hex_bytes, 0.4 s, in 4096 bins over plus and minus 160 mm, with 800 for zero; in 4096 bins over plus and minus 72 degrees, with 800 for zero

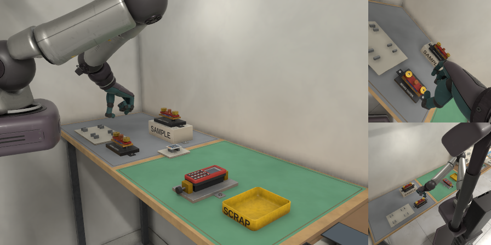R -232 250 1048, 0 100 0, 59 0 80, 29, tips 16 16 107, 16 78 108, 6 44 74, -10 40 66, -21 39 60. Base. Camera 379, 0 25 97, 100 1 0

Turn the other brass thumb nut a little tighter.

8AF807743800806771B25800800800800800800800800800800800800800800800800800800
